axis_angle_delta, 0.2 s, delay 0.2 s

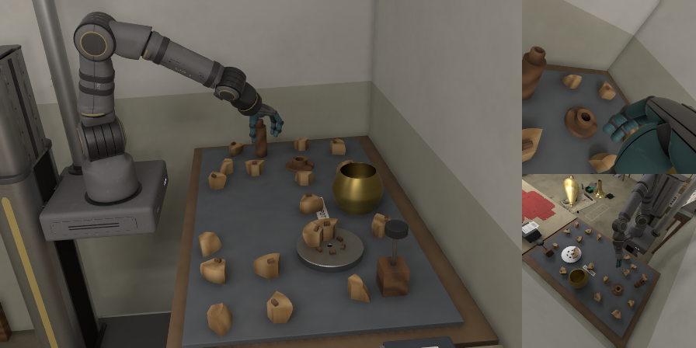R 470 71 165, -4 16 -99, 85 52 5, 51, tips 12 7 105, 18 71 105, 3 71 105. Base. Camera 426 -1177 694, 2 89 -46, 100 -5 -5

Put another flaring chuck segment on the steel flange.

position: -1.0 2.6 -0.3; rotation: -0.15 -0.03 0.99 19.6; gripper: 5.1; thumb: 0.0 0.0 0.0; index: 0.0 0.0 0.0; middle: 0.0 0.0 0.0
base: 0.0 0.0 0.0
